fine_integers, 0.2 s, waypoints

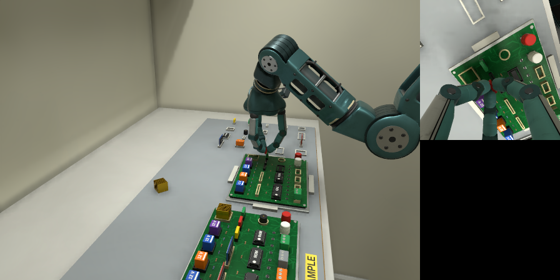R 432 -203 69, -6 1 -100, -26 96 3, 3, tips 0 -8 151, 11 6 153, -8 4 150. Base. Camera 560 524 388, 1 -92 -38, -100 -1 0
43233,-20287,6873,4119,-30542,-331,286,0,-802,15119,1073,619,15284,-761,439,15034,0,0,0

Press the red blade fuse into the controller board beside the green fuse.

43162,-20011,5565,4125,-30531,-414,0,100,-405,14813,-527,-480,14186,-160,639,14833,-3,1,-2
